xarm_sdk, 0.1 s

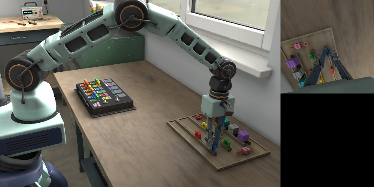R 594 -214 56, -1 -1 -100, -100 1 1, 21. Base. Camera -14 -897 645, 38 83 -41, 91 -42 0
arm.set_servo_cartesian([593.7, -213.6, 55.8, 179.4, -0.7, -90.3])
arm.set_gripper_position(128)
base.move(0.0, 0.0, 0.0)

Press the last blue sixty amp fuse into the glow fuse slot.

arm.set_servo_cartesian([593.8, -214.7, 52.0, 179.5, -0.8, -90.3])
